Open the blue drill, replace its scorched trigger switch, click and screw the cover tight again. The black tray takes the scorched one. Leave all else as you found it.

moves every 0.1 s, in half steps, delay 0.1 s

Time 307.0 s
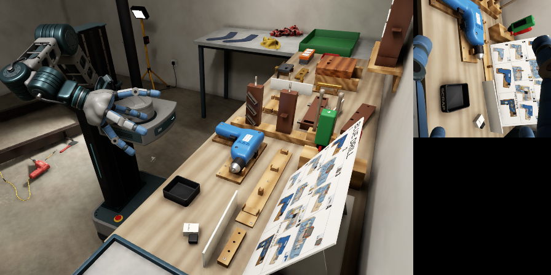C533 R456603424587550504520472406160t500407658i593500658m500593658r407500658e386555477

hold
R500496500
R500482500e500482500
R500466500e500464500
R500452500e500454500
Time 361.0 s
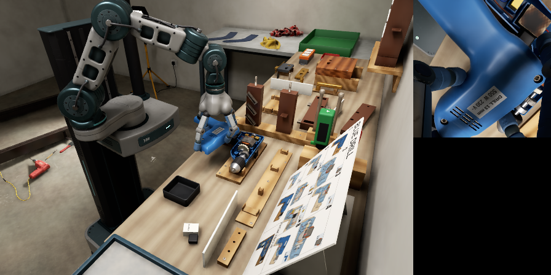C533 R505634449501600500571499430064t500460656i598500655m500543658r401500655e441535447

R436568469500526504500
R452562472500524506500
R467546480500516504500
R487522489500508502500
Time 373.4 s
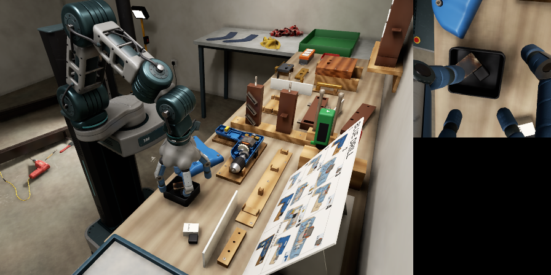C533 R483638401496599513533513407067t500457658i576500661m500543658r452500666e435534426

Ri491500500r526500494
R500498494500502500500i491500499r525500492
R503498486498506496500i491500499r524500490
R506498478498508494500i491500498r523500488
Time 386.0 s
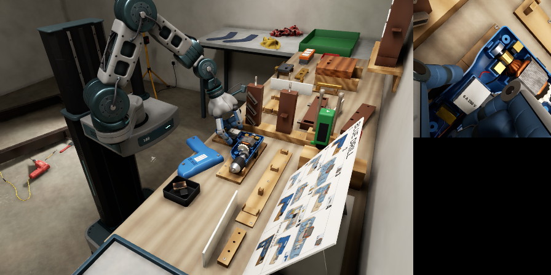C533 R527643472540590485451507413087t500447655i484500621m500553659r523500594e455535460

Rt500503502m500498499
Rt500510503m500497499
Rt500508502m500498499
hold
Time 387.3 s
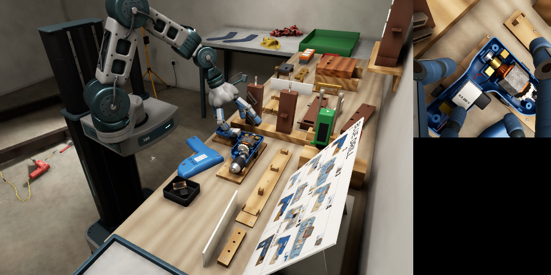C533 R527631471540590485451508413095t500443658i609500650m500557658r415500660e449531456

R487480491497486510500i510500492r479500485
R475484482497478518500i509500493r496500496
R466492473494470522500r501500501
R460498471494464524500r501500501
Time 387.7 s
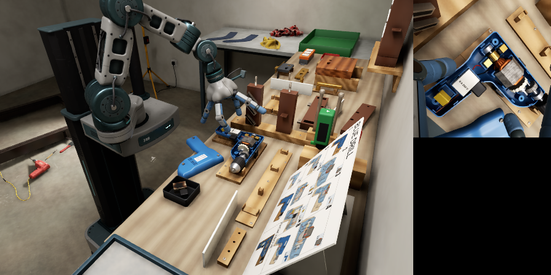C533 R523628469533594487461501408095t500443658i623500639m500557658r375500637e446529452

R454502467494460524500
R453506462496458522500
R451510462497458520500
R451514462497456520500
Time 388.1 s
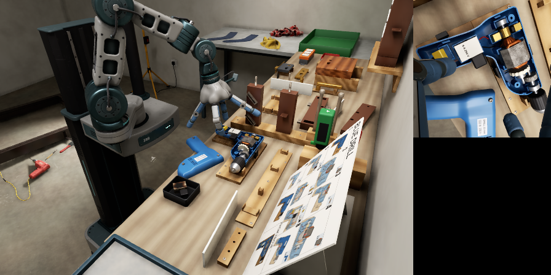C533 R515629463522597491486494401095t500443658i624500638m500557658r376500638e443528448

R453518460499454520500
R455522459499454518500
R457526457501458516500
R461530459501458516500
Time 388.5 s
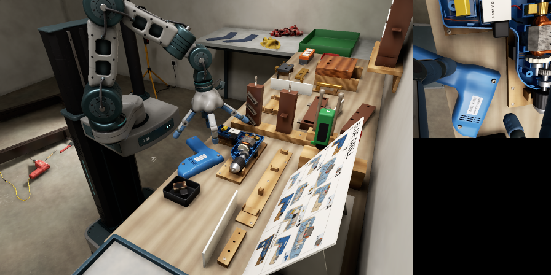C533 R504633455511599495520493402095t500443658i624500638m500557658r376500638e439527445

R467534459501460514500
R471534462501464512500
R474530466501470510500
R482526473501476508500
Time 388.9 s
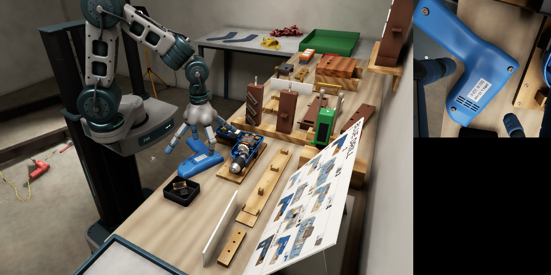C533 R497639447502600498548497412095t500443658i624500638m500557658r376500638e440528443

R489516483502486506500
hold
hold
hold
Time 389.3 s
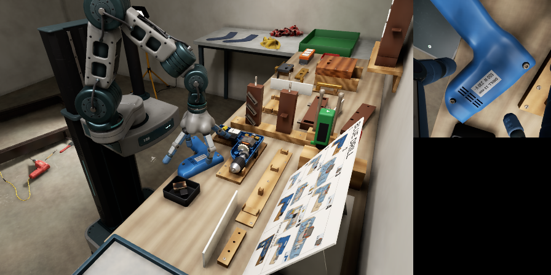C533 R494643443498600499558501418095t500443658i624500638m500557658r376500638e442529442

R502512502498500500500t500505500m500495500
R502528502
R500538502t500505500m500495500
R500540500t500505500m500495500
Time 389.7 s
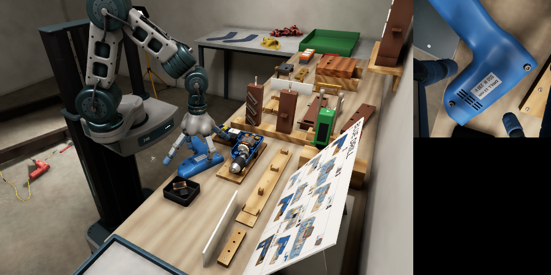C533 R494647443498600498558500418087t500447658i624500638m500553658r376500638e446530442

R500534500t500505500m500495500
R500526500t500505500m500495500
Rt500505500m500494500
Rt500505500m500494500
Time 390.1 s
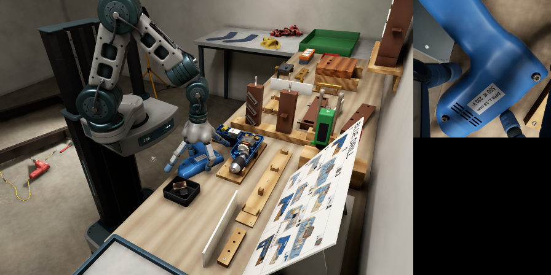C533 R494653443498600498558500418076t500453658i624500638m500548658r376500638e450532443

R500500500t500505500m500494500
Rt500505500m500494500
Rt500508497m500487496r501500501
Rt500525490i497500503m500462483r506500505
R500492500t500539480i494500505m500443464r507500506
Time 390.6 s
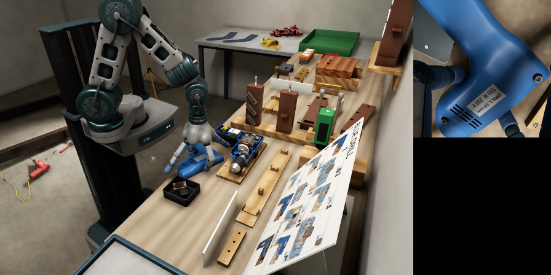C533 R494653443498600498558500418066t500458657i623500639m500543658r377500639e450532443

R500482500t500542477i493500506m500440458r507500506
R500470500i493500505r507500505
R500460500t500540479i493500505m500439457r507500505
R502446500500498498500i493500505m500439458r507500505
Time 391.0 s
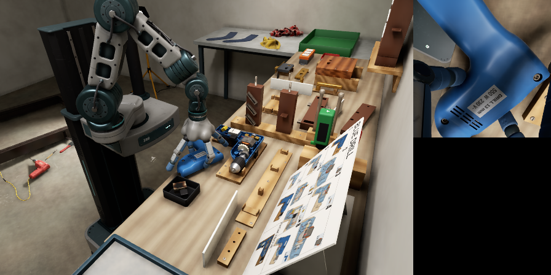C533 R494648443498600498558500418064t500460656i615500646m500543658r386500646e446530442

R508438505500494498500i493500505r507500505
R525434512500490498500i493500505r507500505
R549436520500484498500i493500504r507500504
R568442525500478498500i493500504r506500503
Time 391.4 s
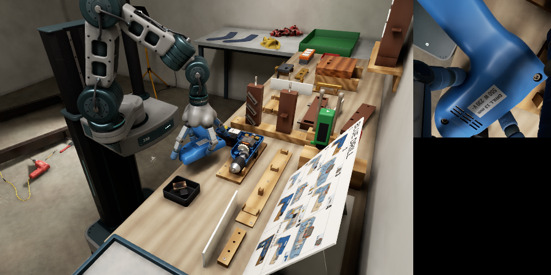C533 R499634445500600498564498423064t500460656i607500651m500543658r394500652e440527442

R582454528500476498500
R592472529500476500500i494500503r505500502
R598488527500474500500r505500502
R599506523500476502500
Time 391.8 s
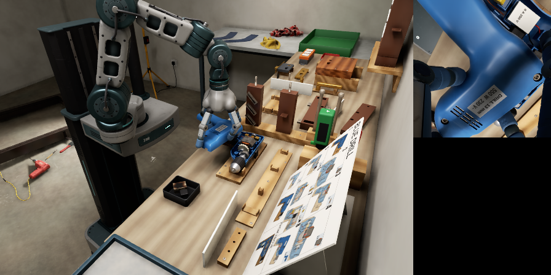C533 R518628451501600499577499436064t500460656i600500655m500543658r400500655e454529444

R595520521500478502500i497500501m500439457
R581528516498480502500
R563526513498484500500
R536516507
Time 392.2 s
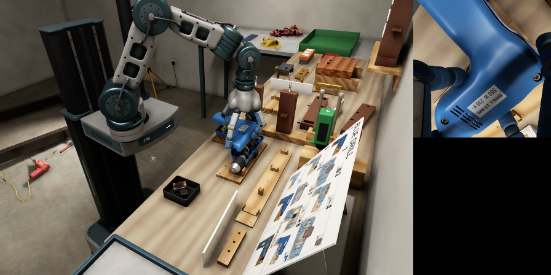C533 R535632455499600498585500448064t500460656i597500656m500543658r402500655e472535448

R512506501500496498500
hold
hold
hold
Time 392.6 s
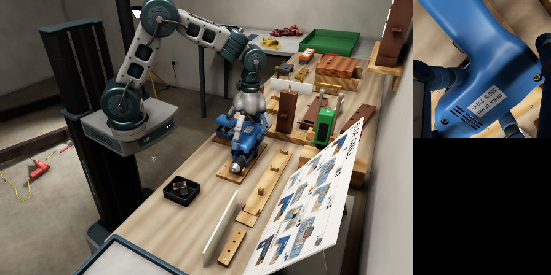C533 R536633455499600498586499449064t500460656i597500656m500543658r402500655e473535448

hold
Rt500538484i516500491r484500491
Ri523500485r477500485
Ri522500485r478500485
Rt500539482i516500487r485500488
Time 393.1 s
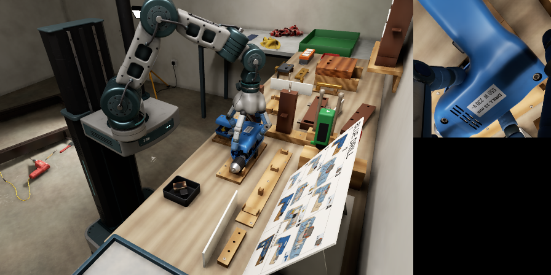C533 R536633455500600498586499449064t500459657i613500646m500542657r386500646e473535448

Rt500540482m500441458
hold
hold
hold
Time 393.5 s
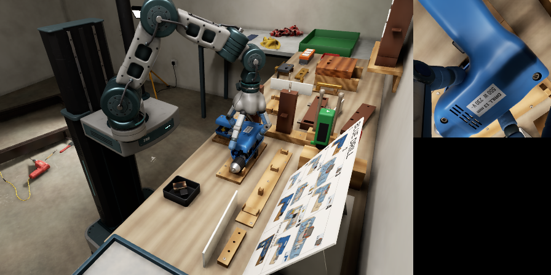C533 R536633455500600498586499449064t500459657i623500638m500542657r375500637e473535448

hold
R498504500504502500500
R498510498506502498500
R498518498506500498500e499514490
R500522500e502514494
R500520500
